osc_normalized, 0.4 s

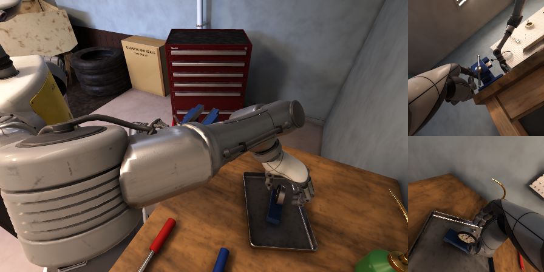R 697 -423 983, 5 1 -100, 75 -66 4, 49, tips 13 18 134, 24 83 135, 7 83 135, -11 82 131. L 472 92 806, 68 -69 -26, -18 19 -97, 0, tips 27 -85 102, 31 -119 131, 6 -44 70, -11 -41 63. Camera 390 -659 1451, 24 72 -65, 95 -32 1

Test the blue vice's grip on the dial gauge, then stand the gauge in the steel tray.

[-0.001, 0.002, 0.389, 0.000, 0.000, 0.000, -0.25, -0.005, -0.027, 0.001, 0.000, 0.030, 0.000, 0.000, 0.031, 0.000, 0.000, 0.035, 0.000, -0.001, 0.002, 0.000, 0.000, 0.000, 0.000, 1.00, 0.000, 0.000, 0.000, 0.000, 0.000, 0.000, 0.000, 0.000, 0.000, 0.000, 0.000, 0.000]
